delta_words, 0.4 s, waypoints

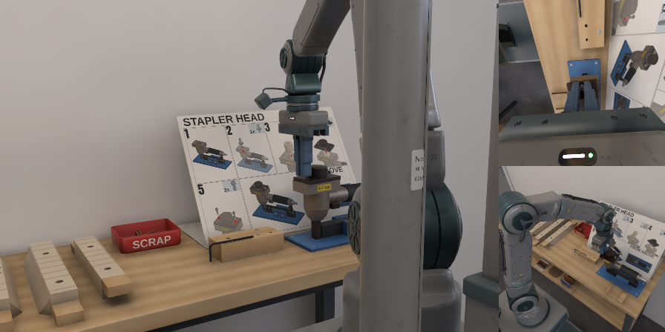R 105 196 1032, 1 100 -1, -48 1 88, 7. Camera 355, 0 18 98, 100 3 0

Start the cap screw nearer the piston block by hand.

R left 3 away 5 tipaway 0 close 7
